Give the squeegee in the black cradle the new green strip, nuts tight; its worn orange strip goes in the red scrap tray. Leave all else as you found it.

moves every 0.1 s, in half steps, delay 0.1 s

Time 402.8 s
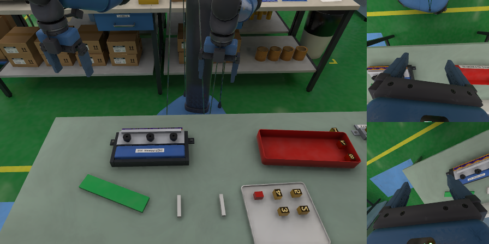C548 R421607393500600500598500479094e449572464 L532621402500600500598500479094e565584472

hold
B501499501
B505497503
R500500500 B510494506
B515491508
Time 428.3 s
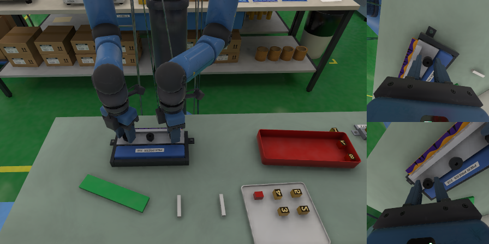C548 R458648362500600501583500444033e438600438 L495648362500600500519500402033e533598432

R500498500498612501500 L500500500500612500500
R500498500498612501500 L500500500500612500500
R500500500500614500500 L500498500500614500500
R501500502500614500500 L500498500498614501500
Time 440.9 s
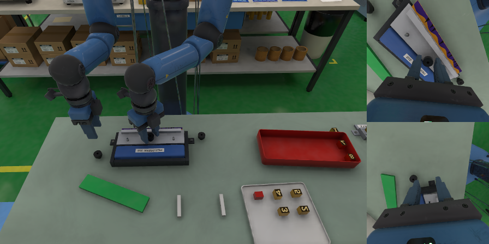C548 R433644365500600500499500600040e434600443 L477648362500600500586500551033e525596426

L500500500500612500500
L500498500500612500500
L500498500500612500500
L500500500500614500500
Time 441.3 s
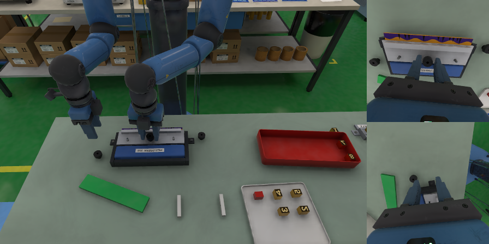C548 R433644365500600500499500600040e434600443 L477648362499600500598501479033e525596426

L498500501500614500500
L498500501500614500500
L500500500500614500500
L500500500500612500500
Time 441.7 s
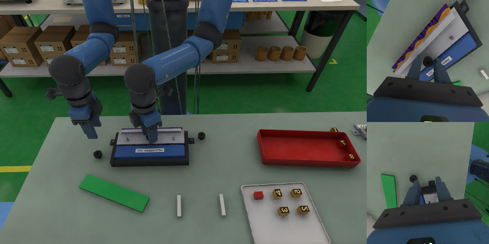C548 R433644365500600500499500600040e434600443 L477648362500600501538501407033e524596425

L501498502500612500500
L501498502500614500500
L500500500498614501500
L500500500498614501500
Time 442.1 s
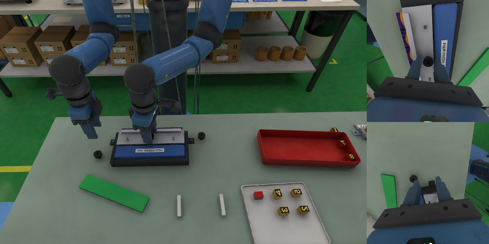C548 R433644365500600500499500600040e434600443 L477648362500600501455501411033e524596426

L500500500500612500500
L500500500499612498500
L500500500500614500500
L500500500500606500467
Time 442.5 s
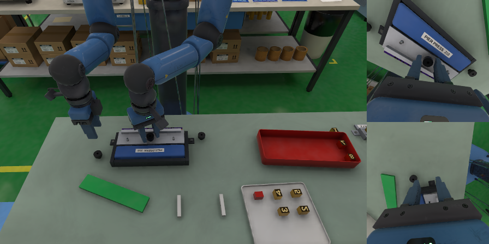C548 R433644365500600500499500600040e434600443 L477648362500600500403500476033e524596426

L502498499500566500500
hold
hold
hold
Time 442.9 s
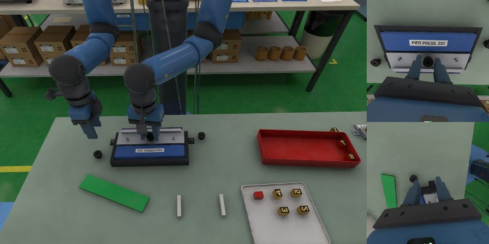C548 R433644365500600500499500600040e434600443 L477648362500600500401500515033e524596426

L500500500500500500500
hold
hold
L500500500500450500500
L500500500500400500500
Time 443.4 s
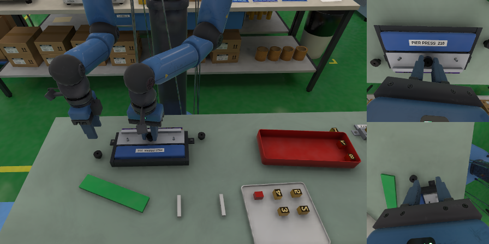C548 R433644365500600500499500600040e434600443 L477648362500600500401500515023e524596426

L500500500500382500500
L500500500500382500500
L500500500500382500500
L500500500500382500500
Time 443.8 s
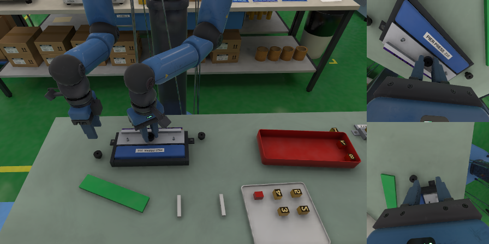C548 R433644365500600500499500600040e434600443 L477648362500600500428500430023e524596426

L500500500500380500500
L500500500500380500500
L500500500500382500500
L500500500500382500500
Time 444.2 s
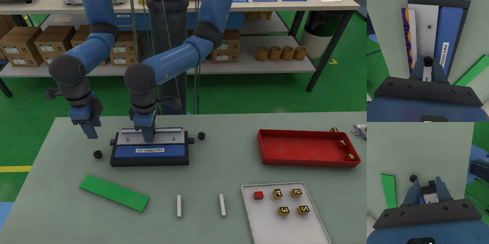C548 R433644365500600500499500600040e434600443 L477648362500600500499500400023e524596426

L498500501500382500500
L500500500500380500500
L500500500500380500500
L500500500500382500500
